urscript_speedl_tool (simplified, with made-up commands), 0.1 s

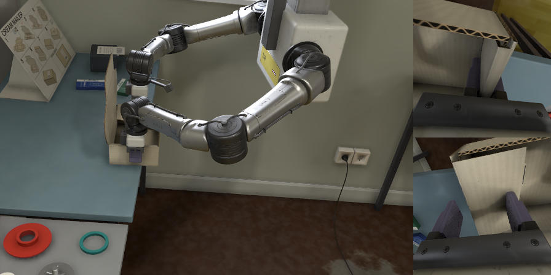R -150 883 1436, 0 100 0, 7 0 -100, 70. L -136 933 1216, 0 100 0, 6 0 -100, 9. Base. Camera 965, 5 57 82, 100 -10 0

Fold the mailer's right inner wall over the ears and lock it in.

right: speedl(in_tool([0.000, 0.009, 0.063, -0.03, -0.03, 0.02]), a=5)
right: rq_move(136)
left: speedl(in_tool([0.000, 0.000, 0.000, 0.00, 0.00, 0.00]), a=5)
left: rq_move(233)
set_base([0.000, 0.000, 0.00])
